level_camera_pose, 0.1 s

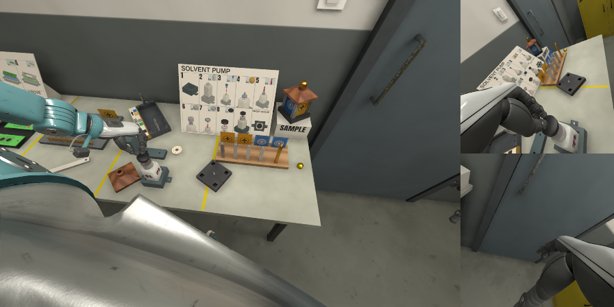R 603 475 187, 0 100 0, 63 0 78, 96, tips 15 -12 123, 24 105 124, 6 106 125. L -297 485 364, 6 100 -3, -73 2 -68, 1, tips 15 -37 124, 24 -51 125, 6 -55 125. Base. Camera 678, 0 81 59, 100 0 0
R651619297500600500563500578096t500500500i500500500m500500500 L426621341506600497427502432001t500500500i500500500m500500500 B500500500

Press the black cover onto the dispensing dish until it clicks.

L426621341506600497427502432000t500496500m500505500
